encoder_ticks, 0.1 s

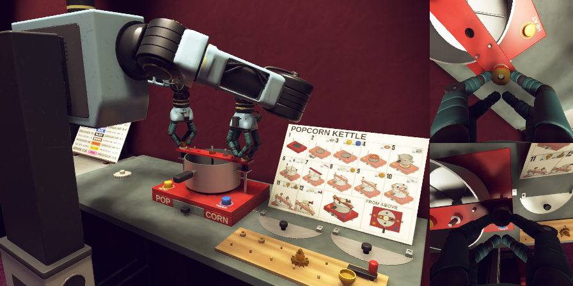R joints 58 47 -67 104 73 -96 148, 445 -196 1016, -8 1 -100, -11 -99 0, 25, tips 18 -20 131, 19 21 131, -19 8 128, -19 -8 127. L joints 86 27 -101 94 -99 80 -148, 476 85 1015, 5 7 -100, -79 61 0, 25, tips 19 20 131, 19 -21 131, -19 -9 127, -19 9 128. Torso joints 839. Base. Camera -400 -687 1301, 79 56 -25, 57 -82 -1
2706,2584,1290,3226,2881,956,3734,25,18,-20,131,19,21,131,-19,8,128,-19,-8,127,3028,2353,896,3119,924,2956,360,25,19,20,131,19,-21,131,-19,-9,127,-19,9,128,839,0,0,2048

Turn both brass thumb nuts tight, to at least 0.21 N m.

2704,2582,1291,3220,2883,965,3833,10,19,-11,128,18,8,127,-19,8,128,-19,-9,128,3029,2350,892,3116,922,2947,262,10,18,14,129,19,-11,128,-19,-12,128,-19,12,129,840,0,0,2048
